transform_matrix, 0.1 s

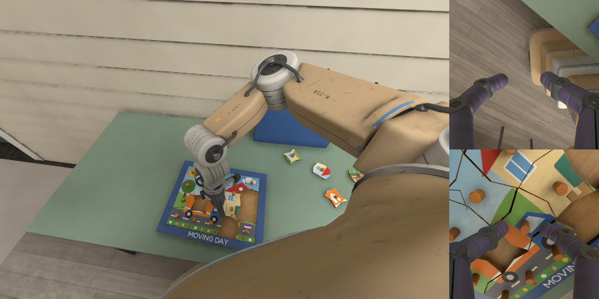R 292 -130 36, 0 -1 -100, -100 9 0, 34, tips 0 -26 146, 0 25 147. L 319 289 326, 0 -1 -100, -4 -100 1, 35, tips 0 26 146, 0 -26 146. Base. Head -31 52. Camera 86 -38 627, 53 -32 -78, -52 -85 0
right matrix: -0.093 -0.996 0.000 0.292 -0.996 0.093 -0.006 -0.130 0.005 -0.001 -1.000 0.036; gripper: 0.034; thumb: 0.000 -0.026 0.146; index: 0.000 0.025 0.147
left matrix: 0.999 -0.041 -0.003 0.319 -0.041 -0.999 -0.008 0.289 -0.003 0.008 -1.000 0.326; gripper: 0.035; thumb: 0.000 0.026 0.146; index: 0.000 -0.026 0.146
base: 0.000 0.000 0.000
head: -0.547 0.899

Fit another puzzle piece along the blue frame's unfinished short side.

right matrix: -0.110 -0.994 0.004 0.292 -0.994 0.110 0.001 -0.134 -0.001 -0.003 -1.000 0.053; index: 0.000 0.026 0.146
left gripper: 0.036; thumb: 0.000 0.027 0.146
